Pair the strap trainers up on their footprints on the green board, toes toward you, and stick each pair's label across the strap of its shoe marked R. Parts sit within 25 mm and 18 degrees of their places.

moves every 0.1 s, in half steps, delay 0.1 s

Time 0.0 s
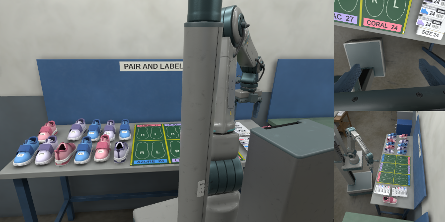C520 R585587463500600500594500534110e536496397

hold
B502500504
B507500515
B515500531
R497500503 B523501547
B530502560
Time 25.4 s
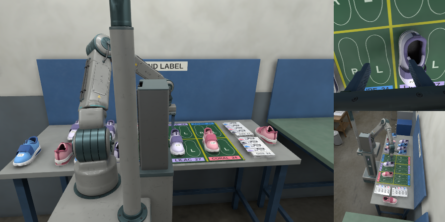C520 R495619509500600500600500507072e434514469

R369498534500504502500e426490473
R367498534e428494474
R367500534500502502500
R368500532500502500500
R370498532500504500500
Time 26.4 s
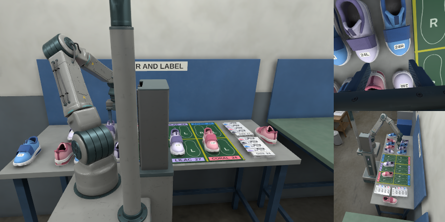C520 R429618526500600500600500501072e399515456

R369496534500504500500
R367498534500504500500
R369498534
R370498532502502502500e449540499
R370498532502504502500
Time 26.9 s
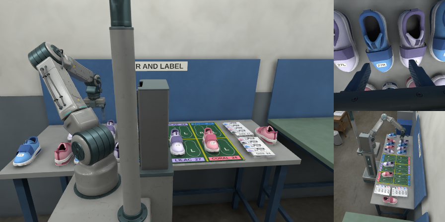C520 R396618534500600500600500499072e386522454

R374498533
R382498531500504500500
R408498525
R435498516
R467498509
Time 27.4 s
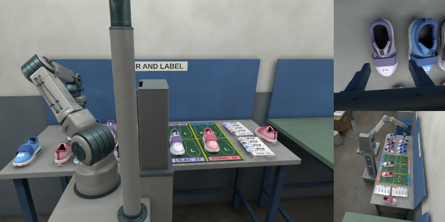C520 R368617541501600500600499496072e376533456

hold
hold
hold
hold
R502518509
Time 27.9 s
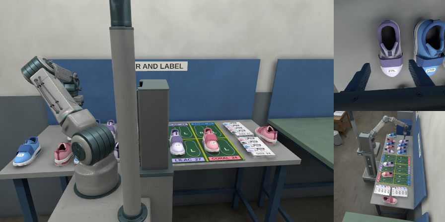C520 R365617542500600500600500496072e375535457

R504540517
R504562519
R503572513e487540522
R501578506
R502578502
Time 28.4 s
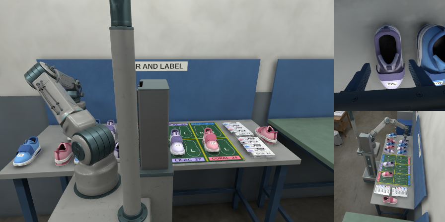C520 R366630545500600500600500496072e374541461

R500564500
R500544500500500500466
R500526500
R500514500
hold
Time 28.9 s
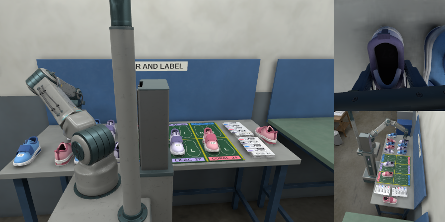C520 R366641545500600501600500496054e372547464

hold
hold
R498506498
R498480498
R498444498
R500398500
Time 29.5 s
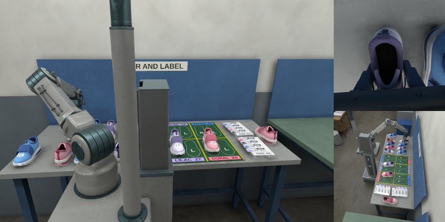C520 R366641545500600500600500496051e372547464

R502378498e515450477
R502394500e513460480
R500424498
R500462500
R500486500
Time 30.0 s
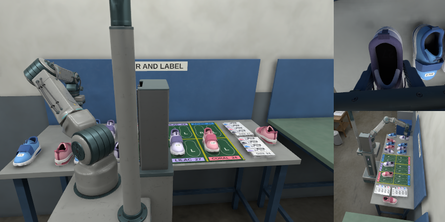C520 R366617545500600500600500496051e375537459

hold
hold
hold
B496500500
B486500501
B470500502
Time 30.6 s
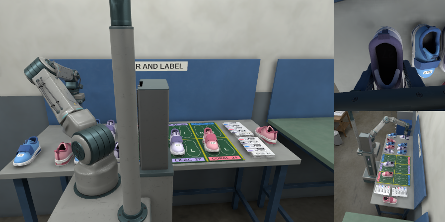C520 R366615545500600500600500496050e376536459

B455500503
B444500503
B439500504
B438500504
B442500504
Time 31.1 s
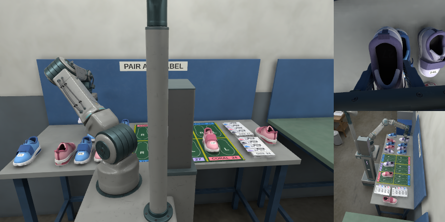C520 R387615546500600500600500497050e397536460

B452500503
B465500503
B481500502
hold
hold
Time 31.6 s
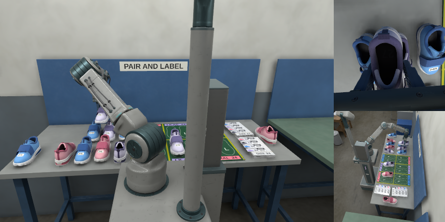C520 R408615547500600500600500498050e419536461

hold
hold
hold
hold
R504498499
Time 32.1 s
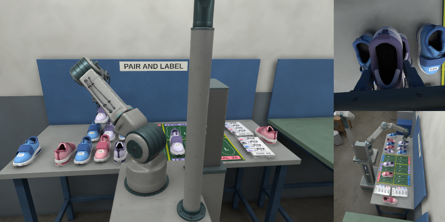C520 R407615547500600500600500498050e419536461

R528498492
R557498482500498500500
R591498469
R613498462500496500500
R626498458e537448480
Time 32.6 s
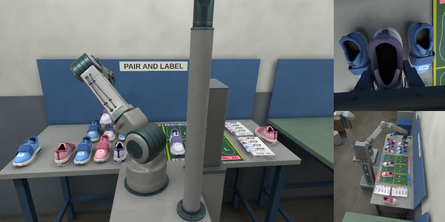C520 R418615544500600500600500499050e422531459

R628498459500496500500e540454484
R628498459
R628498459498496498500
R630496459
R630498459500496500500
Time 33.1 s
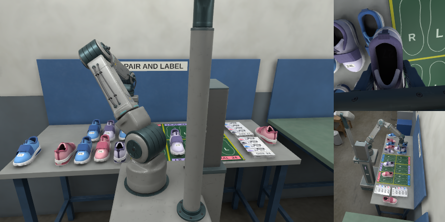C520 R450614534500600500600500502050e433518455

R630498459e553470502
R630498459500496500500
R628498461
R628498459
R630496459500498500500
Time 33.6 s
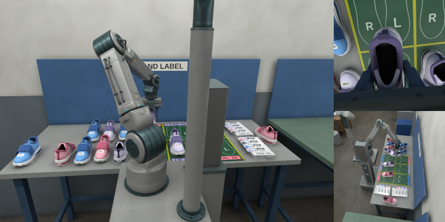C520 R482614523500600500600500505050e447510456

R628496459500496500500
R630496461498496498500
R630498459498496498500e556500525
R630500461e557504527
R623506462e561508530
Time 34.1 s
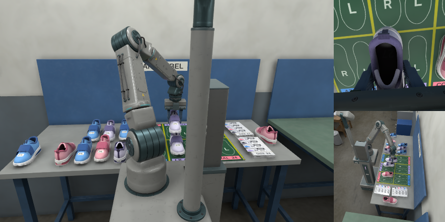C520 R515614513500600500600500508050e463508460

R595534470e555518539
R560568481e542530548
R526594492e531540554
R509598498e525542553
R500584500e519536543
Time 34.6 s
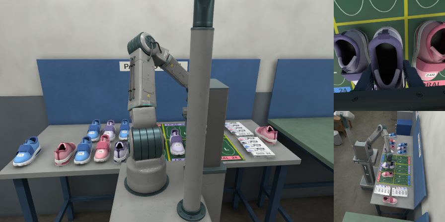C520 R536625507500600499600500508050e476513471

R498564502e515528532
R498544500e512520521
R500528500502500500514e507514514
R500516500e502508509
Re501508506
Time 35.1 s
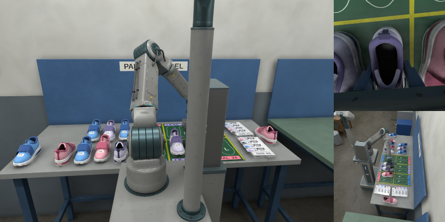C520 R536640507499600500600501508052e479520478

hold
hold
hold
R498486500
R498456500
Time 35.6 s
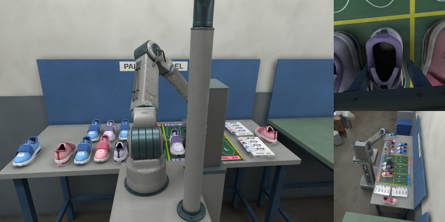C520 R536640507498600500600502508064e480520478

R490424500501496496500
R477410495500488498508
R443424489500468500500
R409450484500450500500
R381476482498436500500
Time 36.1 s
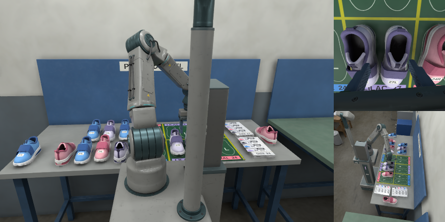C520 R528623506500600501597500523072e474510466

R371492480498430498500e461462426
R369500479500428500500e468468431
R370502477500428500500
R371500480500428500500
R369500479500428500500
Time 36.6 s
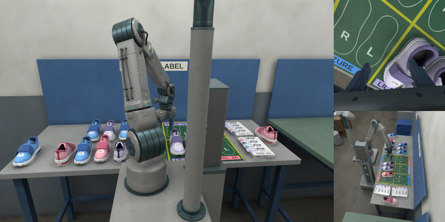C520 R496621500501600500566499575072e465500447

R369500479500428500500
R370500477498428500500
R369500479498428500500
R369500479500428502500
R369500479500428502500
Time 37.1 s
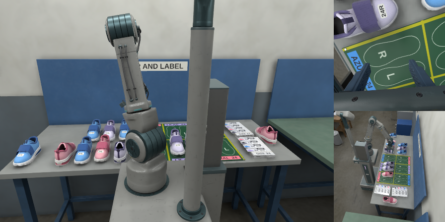C520 R463621495501600500509500600072e462497436

R371500480500428500500
R369500479500428500500
R371500480500428500500
R371500480498428502500
R369500479498428502500
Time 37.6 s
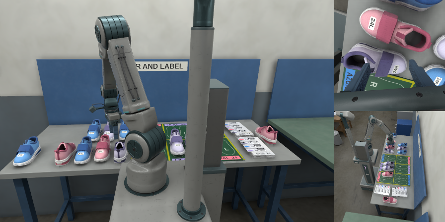C520 R431621490502600500448500585072e455498433

R369500479500430500500e449520501
R369498479500430500500e447522500
R369500479500428500500e446526504
R371500480498428502500e448528511
R377500481500432502500
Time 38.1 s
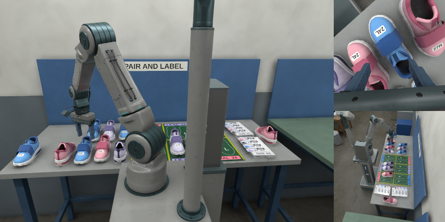C520 R398621484502600500408502538072e442503434

R387500483500438502500
R409500486500450500500
R435500490500464500500
R466500495500480502500
hold
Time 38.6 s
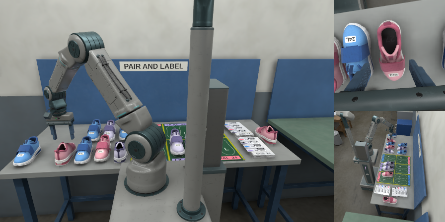C520 R374621480502600500400502494072e431510436

R500500500
hold
hold
hold
R504522493500502500500
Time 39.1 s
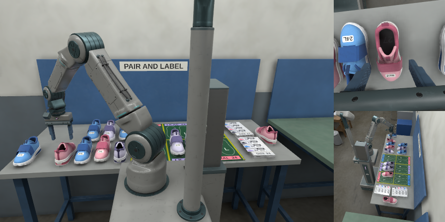C520 R374621480501600500400501493072e430511437

R505548487
R505576487500502502500
R501584494
R502576500
R500556502500500500466
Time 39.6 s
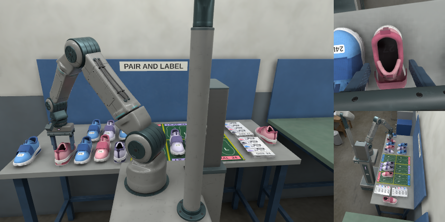C520 R375636478500600500400500494072e426515439

R500532500
R500516500
hold
hold
hold
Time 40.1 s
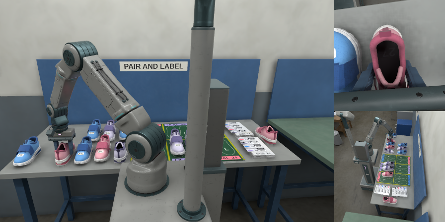C520 R375641478501600500400501495052e423518441

R500506500
R500480498
R500444498
R500400500e538456466
R500380500
R498394500
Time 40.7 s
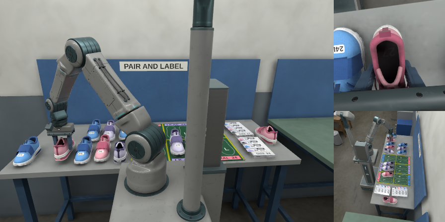C520 R375631478500600500400500494051e427513438

R500424500
R502460500
hold
hold
hold
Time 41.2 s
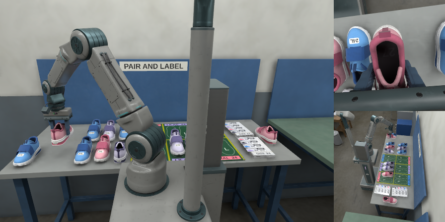C520 R375615478500600500400500494051e434507434

hold
R519500516502520500500
R540498533502544500500
R564498555500570500500
R577498566500586500500
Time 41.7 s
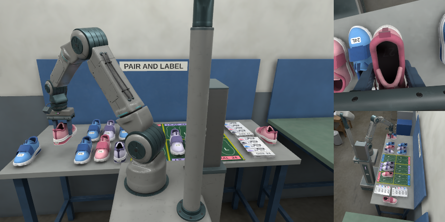C520 R378615481500600500400500508051e435507434

R586498574500594500500
R588496573500596500500
R588498573500598500500
R588498575500598500500
R588498575500598500500e498508520
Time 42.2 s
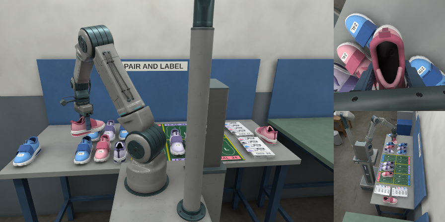C520 R399614499500600500437500577051e439506438

R588498575500598500500
R588498575500598500500
R590498575500598500500
R588498575500598500500
R588498575500598500500
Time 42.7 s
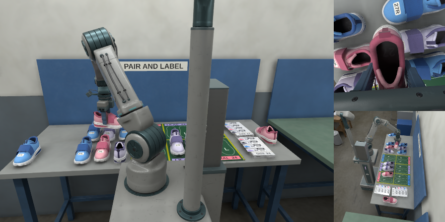C520 R421614518500600500518500598051e439508444

R587498577500598500500
R588498575500598500500e489536551
R588498575500598500500e490542555
R588498575500594500500e497544561
R593500578500578500500e511546570
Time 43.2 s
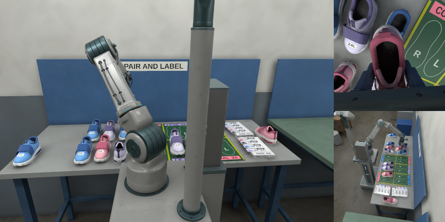C520 R443614537500600500586500550051e437517457

R591510578500558500500
R567540558500532500500
R540574533
R514596511
R502598502
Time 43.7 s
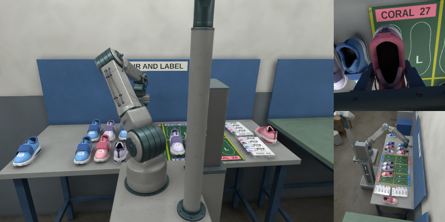C520 R462621553500600500600500509051e440529474

R498580500
R498558500502500500500
R500538500
R500528498500500500513e492518508
R500516498
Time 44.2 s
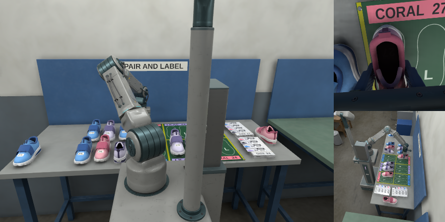C520 R462639553500600501600500509051e439536480

hold
hold
hold
hold
hold
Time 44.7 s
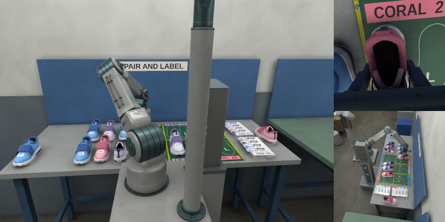C520 R462642553500600500600500509064e438538480

R500476500
R500450500
R496422499
R491412496500500500508
R465418490
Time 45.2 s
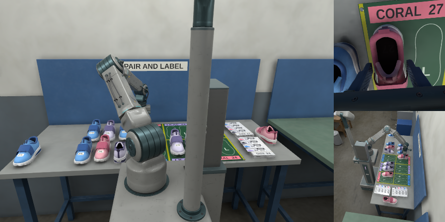C520 R462633553500600500600500509064e439534477

R439432480500502500500
R406458471
R390480467500502500500e451492452
R383494466e446502455
R383496466498502500500e450504458
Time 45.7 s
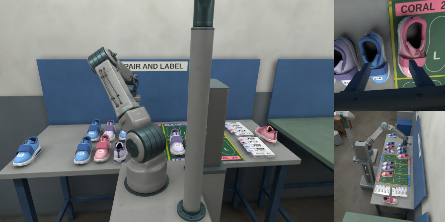C520 R445619548500600501600500508072e433526466

R387494467e457504462
R394496470500502500500e461506465
R417498475e471508473
R444498483e481506484
R475498492
